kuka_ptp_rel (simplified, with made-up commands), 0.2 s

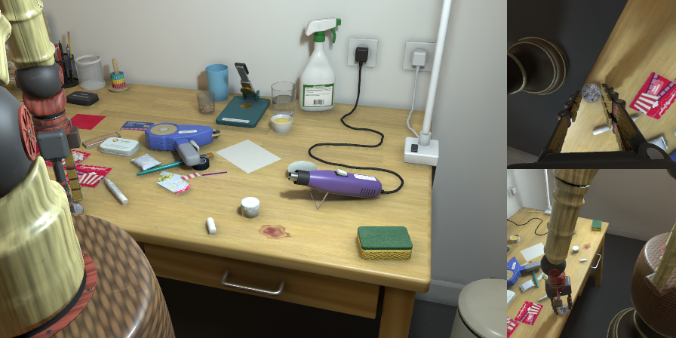R joints -77 38 19 105 1 17 90, 149 504 35, -1 0 -100, 25 97 0, 41. Torso joints 255. Camera 76 -503 655, 40 76 -51, 88 -47 -3

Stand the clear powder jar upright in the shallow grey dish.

PTP_REL {A1 0.32, A2 -1.01, A3 -0.13, A4 0.63, A5 -1.78, A6 0.18, A7 1.88}
GRIP(38.1)
